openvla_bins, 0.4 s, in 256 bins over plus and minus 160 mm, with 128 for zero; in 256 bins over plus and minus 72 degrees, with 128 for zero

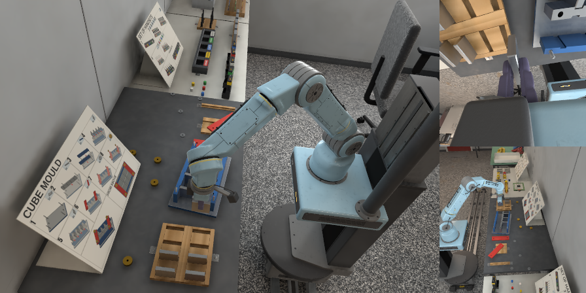R -56 174 936, -9 71 70, 10 -69 71, 9. Base. Camera 928, 10 -69 -71

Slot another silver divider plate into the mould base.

124 71 179 128 131 131 2 128 128 128
